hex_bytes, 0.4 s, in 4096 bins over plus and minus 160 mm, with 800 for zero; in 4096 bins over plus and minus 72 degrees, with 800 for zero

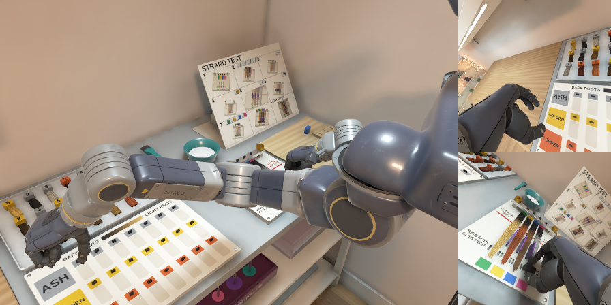R 217 650 829, -2 100 3, -67 -4 74, 11, tips 15 28 124, 15 65 126, 6 43 74, -10 40 66, -21 39 60. L -276 527 429, 1 100 0, 100 -1 -2, 36, tips 16 -21 124, 24 -72 126, 6 -72 125, -10 -40 66, -22 -39 60. Base. Camera 692, 2 56 83, 100 -3 0

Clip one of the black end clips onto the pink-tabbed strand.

8017FD82D8047FC7FFEA97ED82A8008057D87FB8008008008008008008008008008008008008008008009FF800800800800800800800800800800800800800800800800800800
